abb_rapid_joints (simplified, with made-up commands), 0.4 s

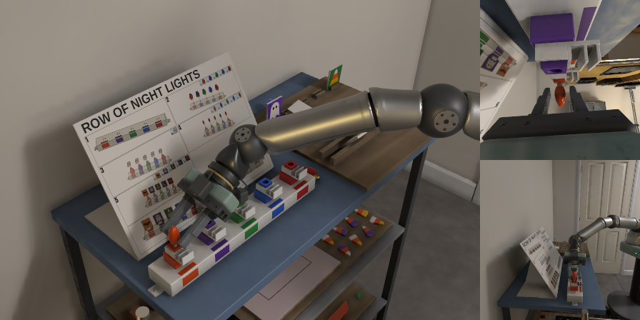R joints -11 74 8 36 59 44 90, 835 344 963, 39 78 -49, -90 44 -3, 38. Torso joints 538. Base. Camera 493 1015 1703, 24 -76 -61, -95 -30 0
MoveAbsJ [-11.2,74.1,8.0,35.7,59.4,43.7,90.1], v10, fine, tool0;
g_MoveTo 37.6;
Set_torso [537.7];
Set_base [0.0,0.0,0.0];

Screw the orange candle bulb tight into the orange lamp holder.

MoveAbsJ [-10.9,73.3,8.1,36.7,59.4,43.6,89.9], v20, fine, tool0;
Set_base [-0.2,0.1,0.0];
